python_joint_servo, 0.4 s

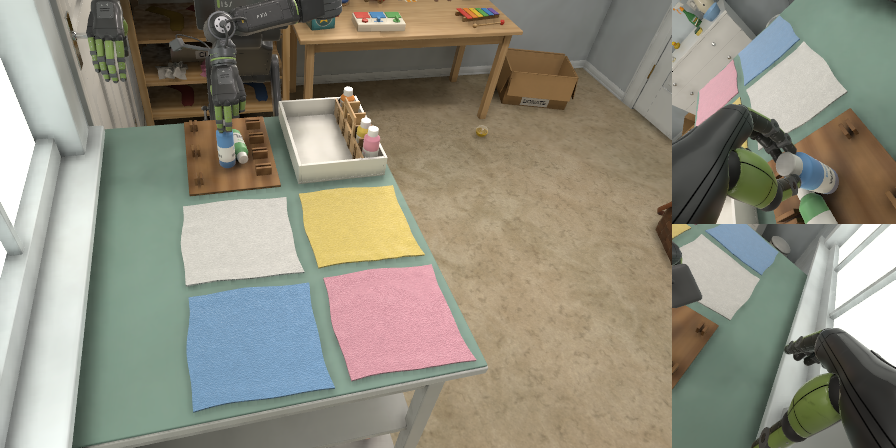R joints -16 147 9 108 119 -31 35, 500 -299 1062, 0 0 -100, 100 0 0, 96, tips 15 -12 123, 21 106 124, 4 106 125, -13 107 122, -28 104 102. L joints 97 0 -98 71 63 -76 80, 583 -78 941, 0 0 -100, -100 -6 -1, 19, tips 15 -29 124, 24 -63 126, 6 -63 124, -10 -41 57, -21 -40 52. Torso joints 361. Base. Camera 1691 -54 1682, -69 18 -70, 18 98 7
right.servo_j([-0.282, 2.562, 0.162, 1.888, 2.072, -0.542, 0.616])
right.gripper.move(0.096)
right.move_thumb(0.015, -0.012, 0.123)
right.move_index(0.021, 0.106, 0.124)
right.move_middle(0.004, 0.106, 0.125)
right.move_ring(-0.013, 0.107, 0.122)
right.move_little(-0.028, 0.104, 0.102)
left.servo_j([1.700, -0.001, -1.705, 1.231, 1.095, -1.330, 1.388])
left.gripper.move(0.019)
left.move_thumb(0.015, -0.029, 0.124)
left.move_index(0.024, -0.063, 0.126)
left.move_middle(0.006, -0.063, 0.124)
left.move_ring(-0.010, -0.041, 0.057)
left.move_little(-0.021, -0.040, 0.052)
torso.move(0.361)
base.move(0.000, 0.000, 0.000)

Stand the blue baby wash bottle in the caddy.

right.servo_j([-0.280, 2.561, 0.163, 1.887, 2.073, -0.544, 0.615])
left.servo_j([1.758, -0.005, -1.684, 1.216, 1.151, -1.358, 1.353])
left.gripper.move(0.004)
left.move_thumb(0.017, -0.049, 0.117)
left.move_index(0.022, -0.051, 0.122)
left.move_middle(0.005, -0.055, 0.121)
left.move_ring(-0.010, -0.044, 0.055)
left.move_little(-0.021, -0.041, 0.051)
